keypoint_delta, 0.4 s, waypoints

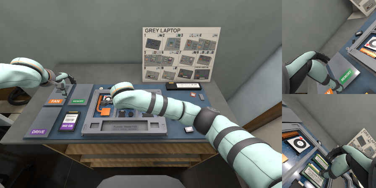R -68 457 360, 0 99 14, 0 -14 99, 36, tips 13 15 105, 20 63 106, 5 63 105. L -332 413 373, 0 100 0, -2 0 -100, 76, tips 13 5 105, 20 -84 105, 5 -84 105. Base. Head 0 43. Camera 527, 0 77 64, 100 0 0

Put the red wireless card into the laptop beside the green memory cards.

R630485530517500487469504486t500500500i500500500m500500500 L500500500t500500500i500500500m500500500
